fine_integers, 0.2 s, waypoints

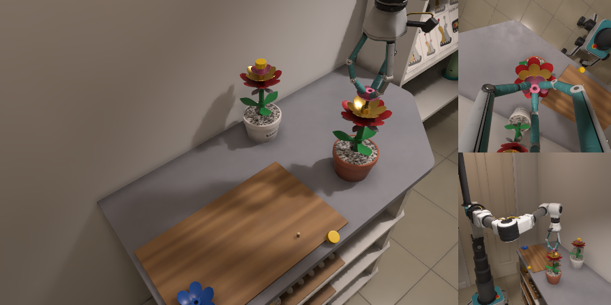R 467 -494 1064, 0 0 -100, 6 100 0, 15, tips 0 -14 198, 13 8 199, -11 7 198. Base. Camera 153 191 1593, 55 -43 -71, -68 -73 -8
46686,-49372,106439,915,31398,-49,1524,0,-1429,19818,1269,751,19857,-1092,709,19828,0,0,0

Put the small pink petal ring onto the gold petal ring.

46685,-49368,106143,916,31401,-43,61,0,-708,19590,0,104,19359,64,263,19429,-6,-37,-1
